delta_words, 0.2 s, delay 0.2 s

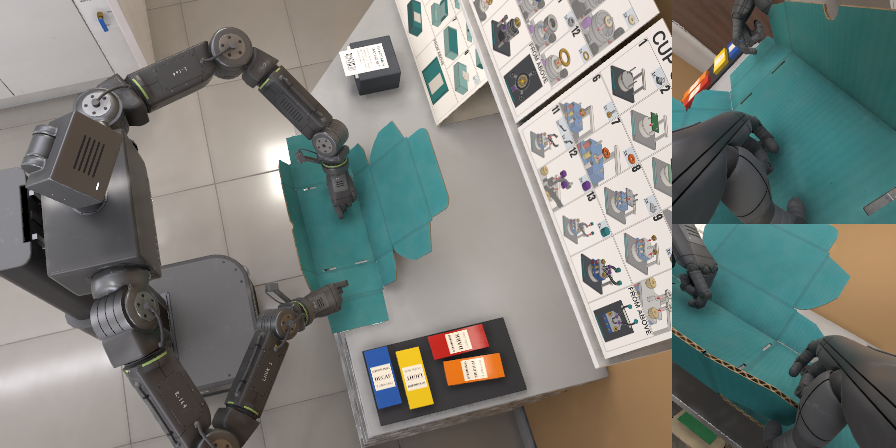R -33 1516 399, 13 92 37, 91 -26 33, 32, tips 12 9 91, 13 70 92, 5 37 62, -8 33 56, -18 33 50. L -15 1534 628, -1 100 5, -27 -5 96, 32, tips 12 -8 91, 13 -68 89, 5 -37 63, -8 -34 56, -18 -33 50. Base. Camera 1534, -1 94 35, 100 1 0

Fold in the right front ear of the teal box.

R right 34 up 19 away 57 ccw 10 open 1t500500500i501499500m500500500r500500500l500500500 L left 1 down 14 away 1 tipaway 1 tipleft 1 open 11t501502499i497482503m500500500r500500500l500500500 B500500500
